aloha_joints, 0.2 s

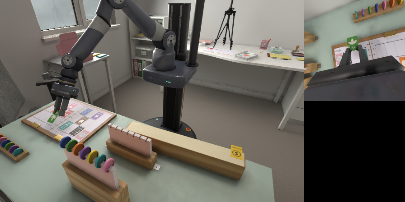R joints 24 59 73 51 22 110, 677 -203 886, 61 5 -79, 5 -100 -3, 26. Torso joints 540. Base. Camera 977 420 1293, -74 -41 -53, -48 88 -1
[0.420, 1.026, 1.273, 0.896, 0.390, 1.921, 0.24, 0.540, 0.000, 0.000, 0.000]

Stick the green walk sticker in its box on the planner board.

[0.510, 1.087, 1.191, 0.858, 0.460, 1.903, 0.24, 0.540, 0.000, 0.000, 0.000]
